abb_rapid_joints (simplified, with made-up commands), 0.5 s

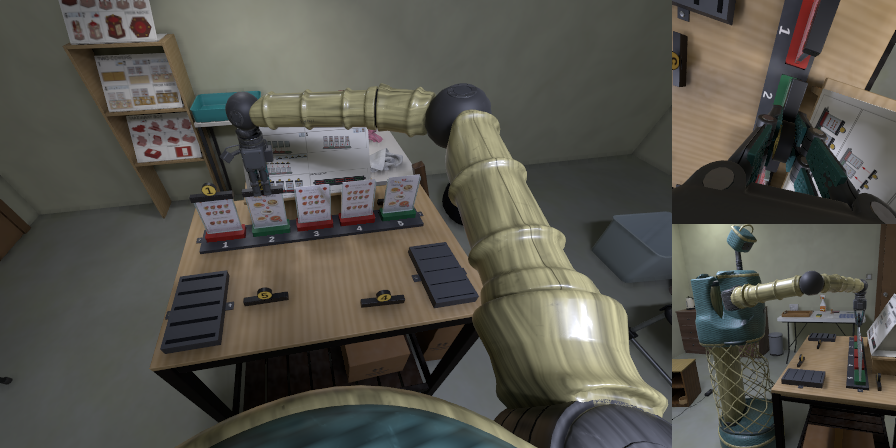R joints 101 25 77 83 100 83 -25, 845 -38 165, 0 0 -100, 99 -15 0, 15. Torso joints 686. Base. Head -19 44. Camera 128 -27 673, 68 -23 -69, -32 -95 0
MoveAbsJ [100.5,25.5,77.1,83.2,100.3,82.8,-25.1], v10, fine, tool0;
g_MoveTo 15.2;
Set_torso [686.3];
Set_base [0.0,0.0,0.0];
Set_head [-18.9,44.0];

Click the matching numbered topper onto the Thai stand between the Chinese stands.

MoveAbsJ [99.8,25.3,76.7,82.9,100.1,82.2,-25.2], v20, fine, tool0;
g_MoveTo 0.4;
Set_base [-0.1,0.0,0.0];
